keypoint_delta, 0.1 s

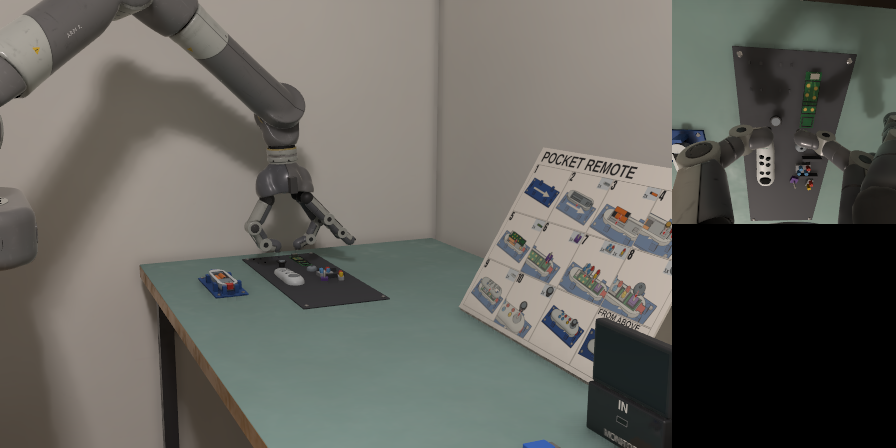R -100 364 1646, 4 100 0, 93 -4 37, 24, tips 0 -25 158, 30 124 157, 0 23 160, -30 123 159. Camera 404, 0 19 98, 100 1 0

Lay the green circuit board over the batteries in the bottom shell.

R516504533500502503508499506t500500500i500500500m500500500r500502498
